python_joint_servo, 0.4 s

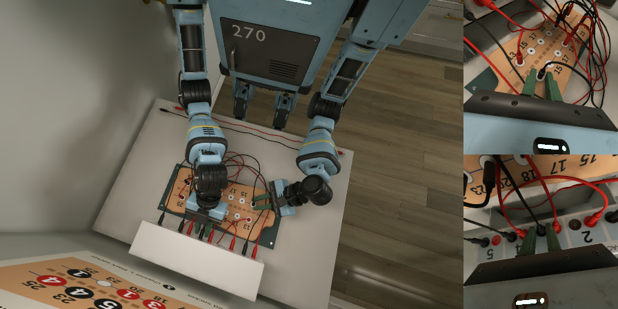R joints 43 -8 -30 72 -11 -71 33, 614 -34 112, 67 0 -74, 0 100 0, 20. L joints 19 -4 4 93 43 -82 116, 478 102 64, 35 -71 -61, -90 -44 1, 19. Torso joints 519. Base. Camera 579 85 836, -30 -14 -94, -31 95 -5
right.servo_j([0.744, -0.139, -0.526, 1.253, -0.192, -1.233, 0.583])
right.gripper.move(0.020)
left.servo_j([0.328, -0.066, 0.063, 1.628, 0.759, -1.434, 2.019])
left.gripper.move(0.019)
torso.move(0.519)
base.move(0.000, 0.000, 0.000)

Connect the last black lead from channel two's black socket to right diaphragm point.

right.servo_j([0.734, -0.136, -0.528, 1.281, -0.193, -1.249, 0.580])
right.gripper.move(0.019)
left.servo_j([0.328, -0.063, 0.063, 1.639, 0.756, -1.447, 2.027])
